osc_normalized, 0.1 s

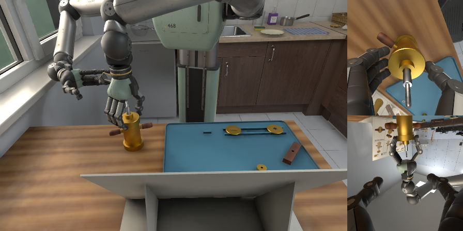R 480 -253 170, 34 94 0, -94 34 0, 80, tips 0 -50 145, 23 102 129, 0 48 147, -23 102 129. L 546 -58 117, -1 -1 -100, -95 31 0, 64, tips 0 45 145, 23 -35 147, 0 -37 147, -23 -34 147. Base. Camera 1038 292 505, -78 -31 -55, -35 94 -3

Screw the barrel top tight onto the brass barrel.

[0.000, 0.000, 0.000, 0.000, 0.000, 0.000, -0.27, 0.000, 0.000, 0.000, 0.000, 0.000, 0.000, 0.000, 0.000, 0.000, 0.000, 0.000, 0.000, 0.000, 0.000, 0.000, 0.000, 0.000, 0.000, -0.03, 0.000, 0.000, 0.000, 0.000, 0.008, 0.000, 0.000, 0.000, 0.000, 0.000, 0.008, 0.000, 0.000, 0.000, 0.000]
